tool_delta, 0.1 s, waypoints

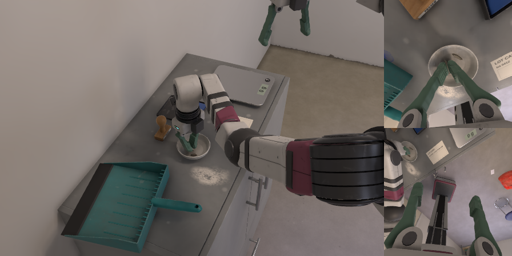R 204 498 816, 0 100 0, 94 0 34, 100. L -42 821 757, 0 100 0, 70 0 71, 1. Camera 1653, -3 70 71, 100 4 0

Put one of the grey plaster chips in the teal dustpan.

R500500501 L500498495499500500499
